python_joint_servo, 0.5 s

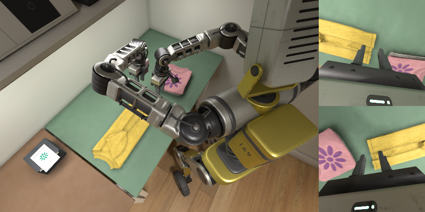R joints 92 -12 -99 72 -80 75 -130, 376 164 908, -7 12 -99, -53 83 14, 35. L joints 107 36 -122 87 -77 77 78, 486 232 908, -7 12 -99, 53 -84 -14, 35. Torso joints 395. Base. Camera -78 375 1595, 47 -21 -86, -44 -90 -2
right.servo_j([1.607, -0.206, -1.732, 1.254, -1.393, 1.310, -2.278])
right.gripper.move(0.035)
left.servo_j([1.863, 0.629, -2.128, 1.524, -1.341, 1.348, 1.356])
left.gripper.move(0.035)
torso.move(0.395)
base.move(0.000, 0.000, 0.000)

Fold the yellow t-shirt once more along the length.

right.servo_j([1.608, -0.207, -1.744, 1.252, -1.386, 1.299, -2.278])
left.servo_j([1.851, 0.634, -2.117, 1.521, -1.349, 1.349, 1.356])
torso.move(0.384)
